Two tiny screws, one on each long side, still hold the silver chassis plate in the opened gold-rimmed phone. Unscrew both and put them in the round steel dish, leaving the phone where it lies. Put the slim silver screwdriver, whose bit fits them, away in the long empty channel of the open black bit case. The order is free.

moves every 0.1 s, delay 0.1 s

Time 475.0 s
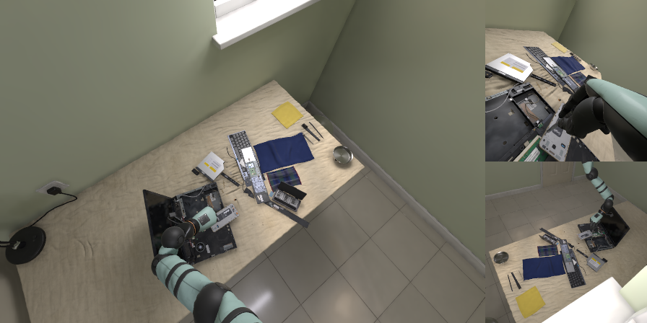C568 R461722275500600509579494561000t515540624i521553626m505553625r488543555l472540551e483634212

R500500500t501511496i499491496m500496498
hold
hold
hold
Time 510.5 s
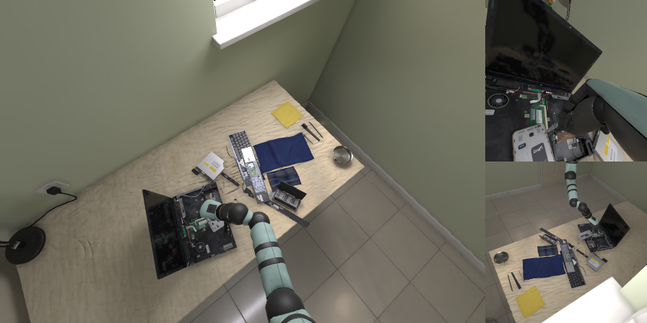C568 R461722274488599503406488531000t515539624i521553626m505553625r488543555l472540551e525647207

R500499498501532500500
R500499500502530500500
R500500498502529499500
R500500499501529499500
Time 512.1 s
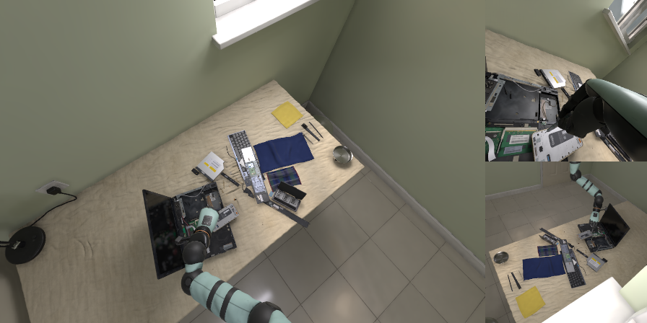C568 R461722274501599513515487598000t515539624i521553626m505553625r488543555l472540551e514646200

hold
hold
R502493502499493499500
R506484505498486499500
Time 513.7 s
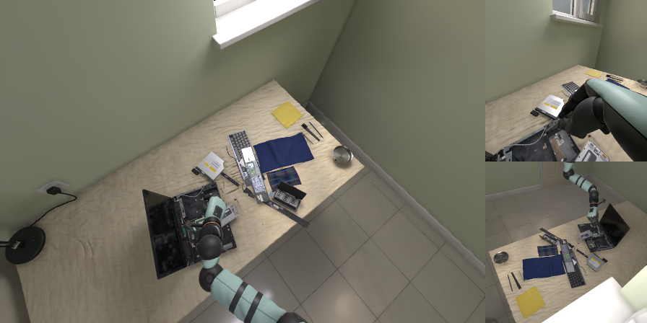C568 R460698287451580535552495585000t515539624i521553625m505553625r488543555l472540551e529648194

R493491508504519523500t501511496i500492497m500495497
R493490508504519524500t501512496m500494497
R493490508504518524500t501511496
R492490508505518524500t501512496
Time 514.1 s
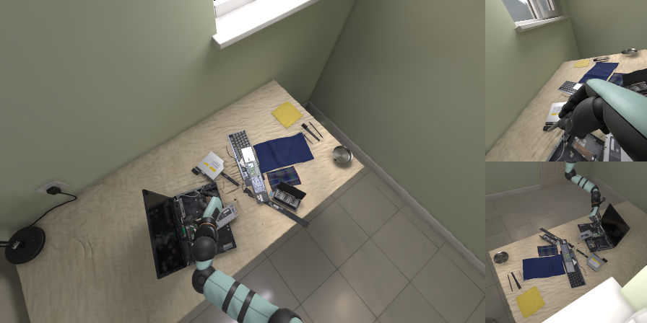C568 R457693291439557555574513566000t515539624i521553625m505553625r488543555l472540551e525648196

R493491508505517524500t501511496
R491491508505516525500
R492491508506516525500
R491491508506515524500
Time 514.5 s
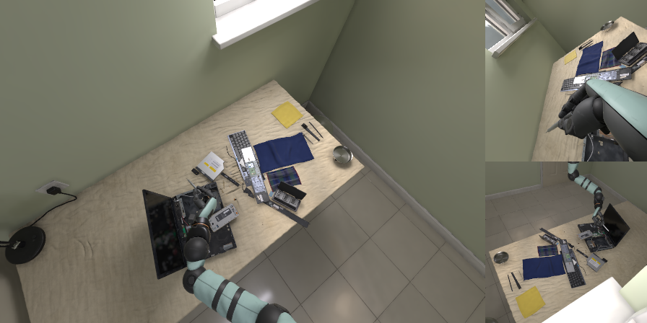C568 R453688296440529575579538549000t515539624i521553625m505553625r488543555l472540551e519647198

R492492507505512521500
R495494505503509515500
R498497503502505508500
hold
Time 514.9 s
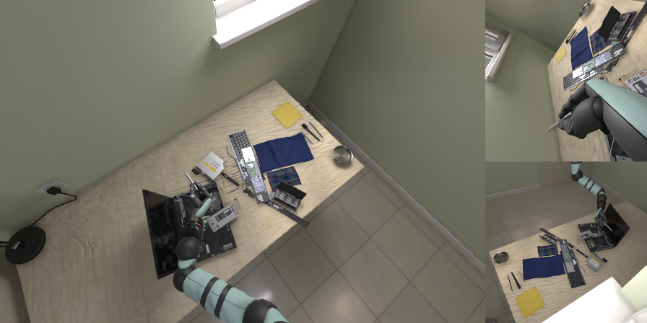C568 R451684299448508585573556539000t515539624i521553625m505553625r488543555l472540551e511646201

R500500500
hold
B499499500
B496497500
B490493500
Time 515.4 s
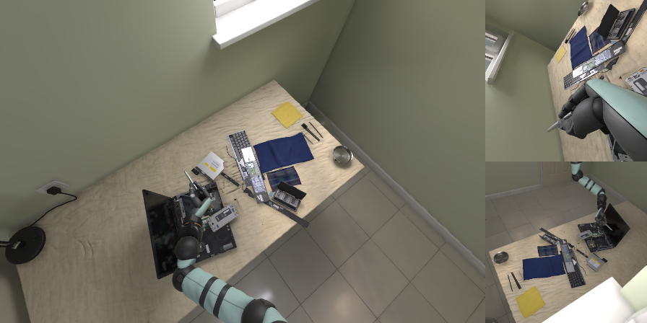C568 R451684299449507586573557539000t515539624i521553625m505553625r488543555l472540551e510646201

B483487500
B475482500
B469477500
B463473500
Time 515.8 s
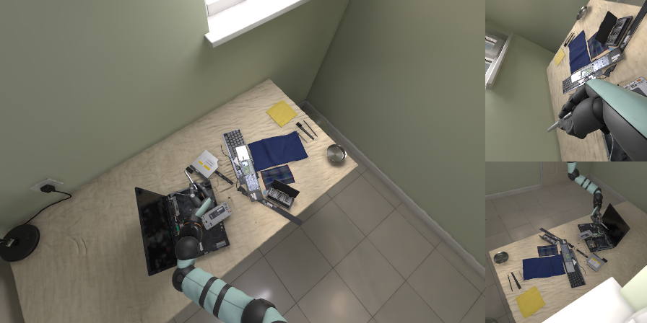C568 R455685298449507586573557539000t515539624i521553625m505553625r488543555l472540551e512647201

B458469500
B454466500
B450464500
B447462500
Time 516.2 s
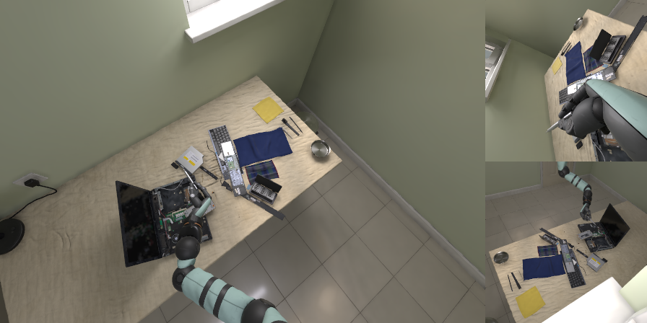C567 R452685305448507585572557540000t515539624i521553625m505553625r488543555l472540551e509646209

B445460500
B445460500
B445460500
B446461499
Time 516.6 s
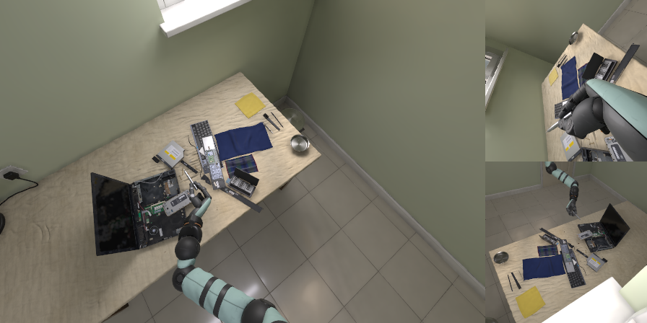C568 R452681300449507586573557539000t515539624i521553625m505553625r488543555l472540551e508642203

B448462499
B451464500
B455467500
B460471500
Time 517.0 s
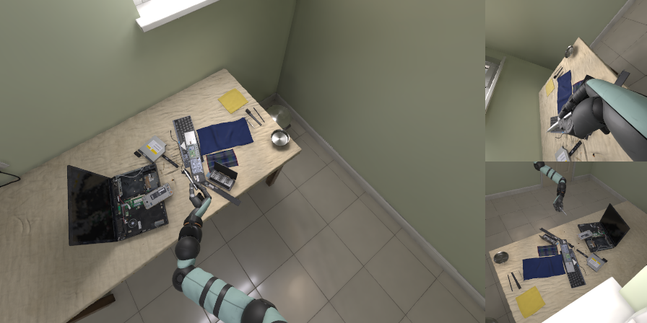C567 R455685300449507586573556539000t515539624i521553625m505553625r488543555l472540551e511646203

B465475500
B471479500
B477483500
B484488500
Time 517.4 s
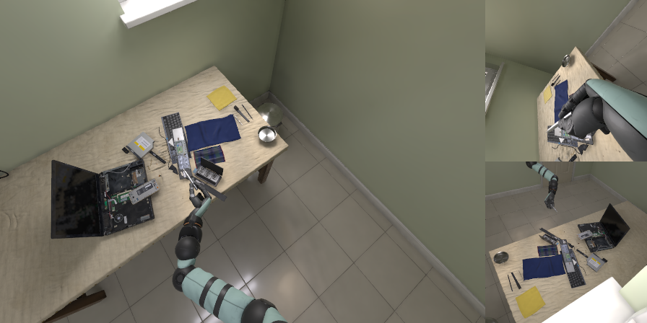C567 R452686305449507586573557539000t515539624i521553625m505553625r488543555l472540551e510648208

B491494500
hold
hold
hold
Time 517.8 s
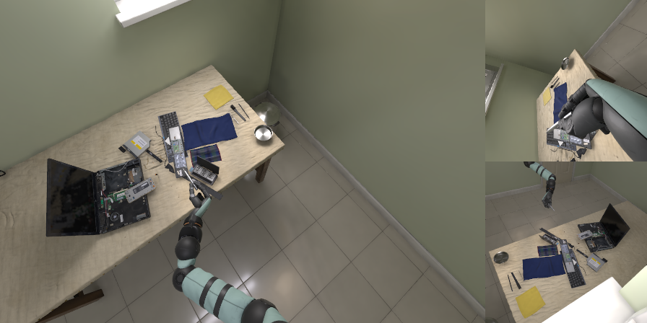C568 R453687299448507585573557539000t515539624i521553625m505553625r488543555l472540551e512649201

hold
hold
R500502500
R500507500e500507500
R500513500e500514500
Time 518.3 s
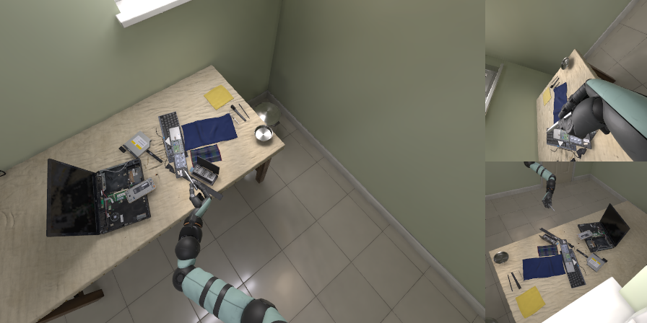C568 R453688299449507586573557539000t515539624i521553625m505553625r488543555l472540551e512649201

R500518500e500519500
R500521500e500520500
R500526500e499520501
R500524500e499520500
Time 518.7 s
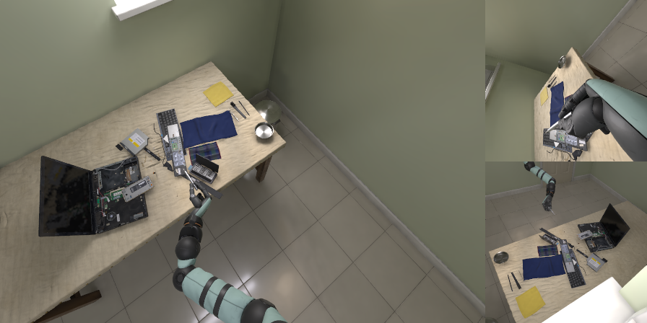C568 R452687297448507585572557540000t515539624i521553625m505553625r488543555l472540551e512646200

R500520500e500520500
R500519500e500520500
R500520500e500520500
R500519500e500520500
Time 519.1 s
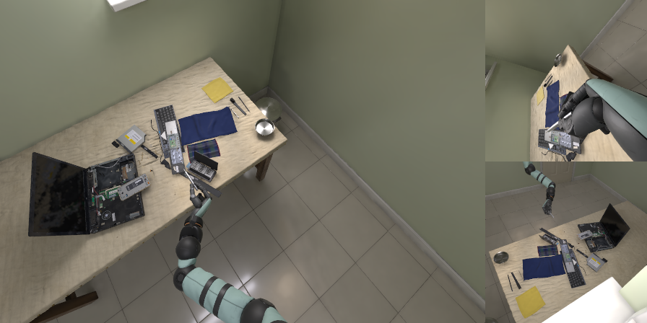C568 R452686299448507585572557539000t515539624i521553625m505553625r488543555l472540551e511646202

R500520500e500520500
R500519500e500520500
R500519500e500520500
R500520500e500520500
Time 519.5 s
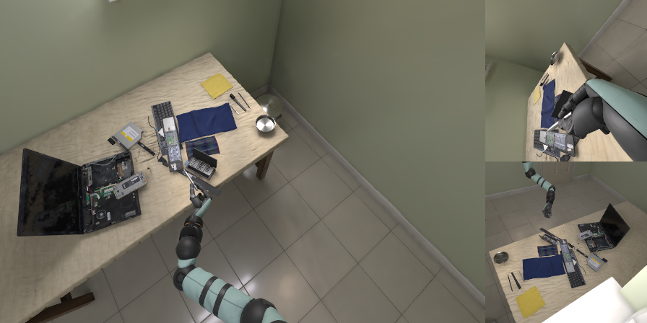C569 R451688296448507585572557540000t515539624i521553625m505553625r488543555l472540551e511647199

R500521500e500520500
R499519500e500520500
R500519500e500520500
R500520500e500520500
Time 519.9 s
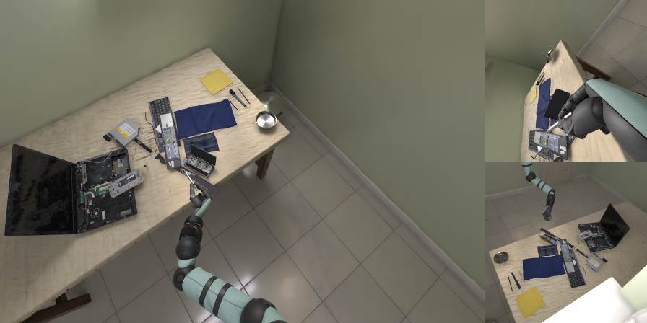C568 R458687300448507585572557539000t515539624i521553625m505553625r488543555l472540551e517646203

R500520500e500520500
R500520500e500520500
R500519500e500520500
R500517500e501520500
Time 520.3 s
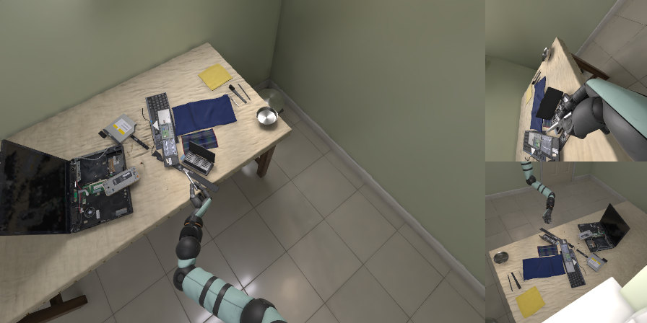C569 R451689298449507585573557539000t515539624i521553625m505553625r488543555l472540551e510648201

R500512500e502519499
R500506500t502512496e501512499
hold
hold
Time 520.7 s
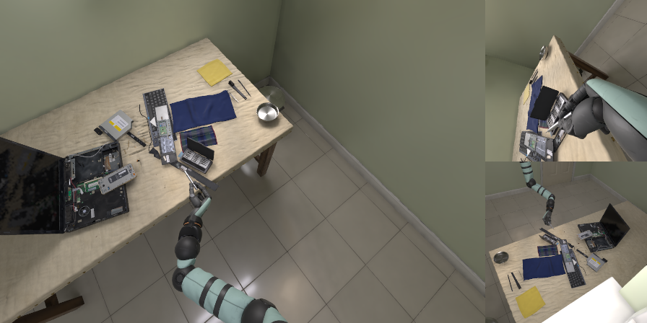C568 R452684298448507585572557540000t515539624i521553625m505553625r488543555l472540551e513646201

hold
hold
R494504494
R488508488
R482511482
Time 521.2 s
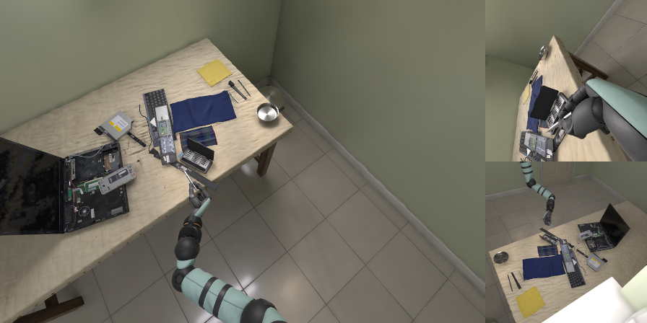C568 R451685297448507585572556540000t516539624i521553625m505553625r488543555l472540551e512646201

R478513478
R476514476
R476514477
R480514480
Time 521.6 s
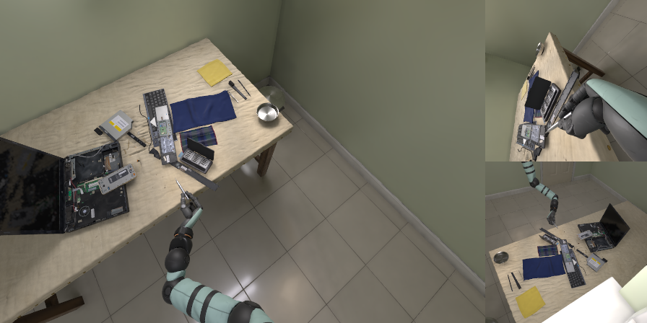C568 R442691288448507585572557540000t516539624i521553625m505553625r488543555l472540551e503644200

R483514483t502514496
R490514489499500500500t501512496
R495513494t502513496
R498511498t501511496
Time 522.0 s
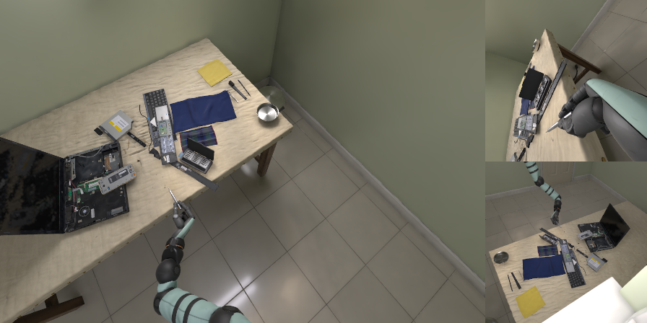C568 R435697281448506585572557540000t516539624i521553625m505553625r488543555l472540551e492640199

R499508498
R499505499
hold
hold
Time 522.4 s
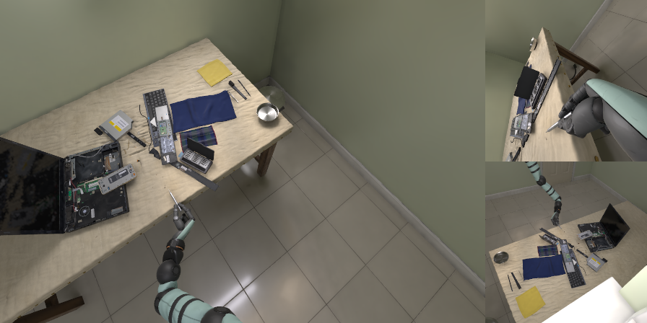C568 R435700280448507585572557540000t516539624i521553625m505553625r488543555l472540551e488638199

hold
hold
R500501500
R500503501
R500504501
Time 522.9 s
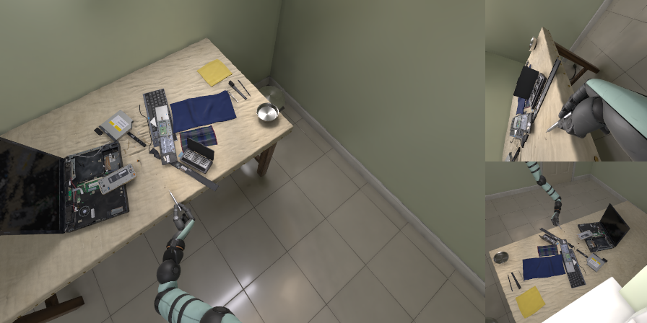C568 R435701280448507585572557540000t516539624i521553625m505553625r488543555l472540551e487638199

R499503500
R499502499
R500502500
hold
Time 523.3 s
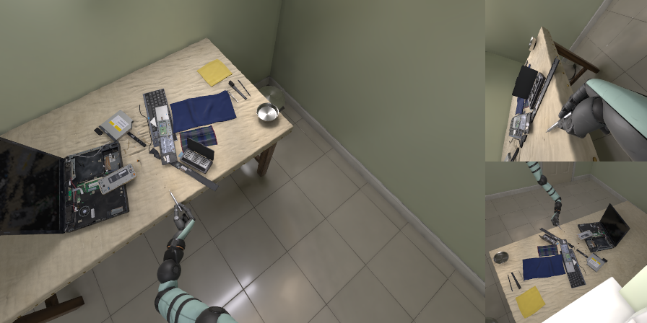C568 R434702280448507585572557540000t516539624i521553625m505553625r488543555l472540551e485636200

hold
hold
Rt501506498i500496499m500497499
Rt500501500i500499500m500499500
